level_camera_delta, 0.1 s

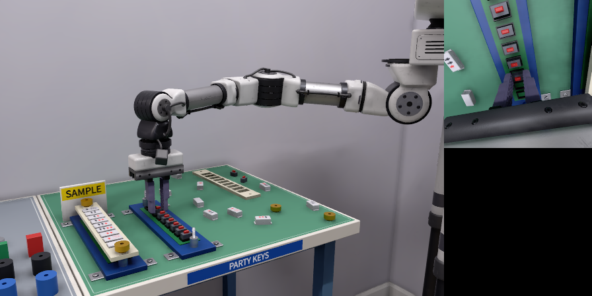R -145 332 881, 0 100 0, -86 0 -51, 19. Base. Camera 1186, 0 22 98, 100 1 0

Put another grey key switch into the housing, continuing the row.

R500506500500500500493 B500500500
